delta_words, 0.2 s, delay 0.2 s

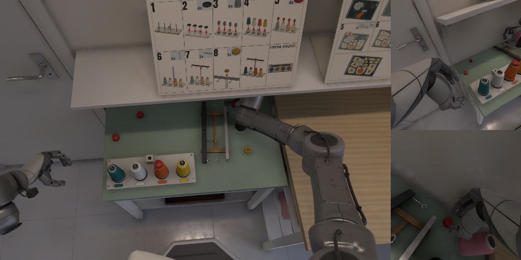R 170 1108 641, 0 100 0, -8 0 100, 36, tips 14 25 134, 26 77 135, 6 77 135, -11 44 71. L -429 931 268, 34 94 0, -1 0 -100, 47, tips 13 -19 134, 26 -82 135, 7 -82 135, -11 -44 71. Base. Camera 1884, 0 91 41, 100 0 0

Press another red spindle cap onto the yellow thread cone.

R left 1 down 1 near 1 tipaway 0 close 1t500500500m500499500r500500500 L right 0 open 1t500500500i500500500r500500500 B500500500
